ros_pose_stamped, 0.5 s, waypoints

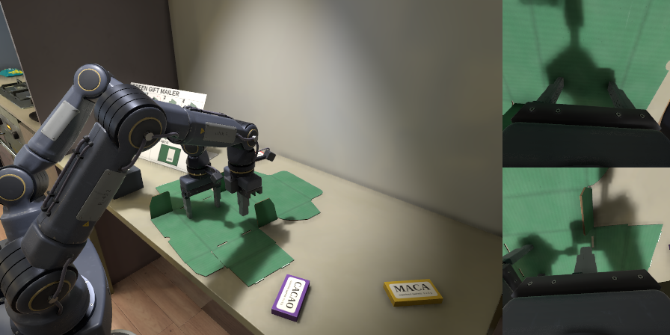R 541 -161 67, 0 0 -100, 3 -100 0, 0. L 488 -16 15, 0 0 -100, -100 -2 0, 86. Base. Camera 129 -807 599, 50 73 -46, 82 -57 -2
right_pose: {position: {x: 0.5413, y: -0.1611, z: 0.0669}, orientation: {x: 1.000, y: 0.013, z: 0.002, w: 0.001}}
right_gripper: {position: 0.0000}
left_pose: {position: {x: 0.4883, y: -0.0160, z: 0.0147}, orientation: {x: 0.715, y: -0.699, z: 0.001, w: 0.001}}
left_gripper: {position: 0.0863}
base: {forward: 0.0000, left: 0.0000, turn_left: 0.000}

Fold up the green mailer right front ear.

right_pose: {position: {x: 0.4511, y: -0.2292, z: 0.0642}, orientation: {x: 1.000, y: 0.013, z: 0.000, w: 0.001}}
right_gripper: {position: 0.0003}
left_pose: {position: {x: 0.4876, y: -0.0158, z: -0.0018}, orientation: {x: 0.715, y: -0.699, z: 0.000, w: 0.001}}
left_gripper: {position: 0.0865}
